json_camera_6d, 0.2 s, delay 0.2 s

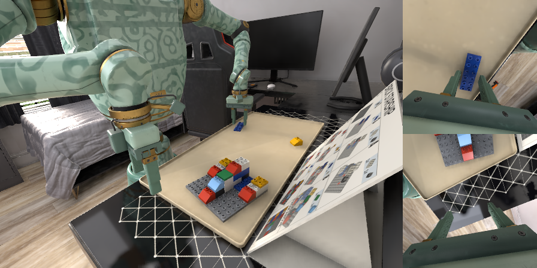R -114 87 398, 6 90 42, 60 30 -74, 80. L 179 -57 910, 7 91 41, -91 -11 40, 41. Base. Camera 372, -7 -91 -42
{"right": {"position": [-0.114, 0.087, 0.398], "rotation": [0.800, -0.299, 0.519, 0.596, 0.304, -0.743], "gripper": 0.080}, "left": {"position": [0.179, -0.057, 0.910], "rotation": [-0.404, 0.404, -0.821, -0.912, -0.110, 0.395], "gripper": 0.041}, "base": [0.000, 0.000, 0.000]}

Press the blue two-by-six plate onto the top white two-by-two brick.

{"right": {"position": [-0.114, 0.087, 0.398], "rotation": [0.800, -0.299, 0.519, 0.596, 0.305, -0.743], "gripper": 0.080}, "left": {"position": [0.179, -0.049, 0.912], "rotation": [-0.404, 0.404, -0.821, -0.912, -0.110, 0.395], "gripper": 0.001}, "base": [0.000, 0.000, 0.000]}
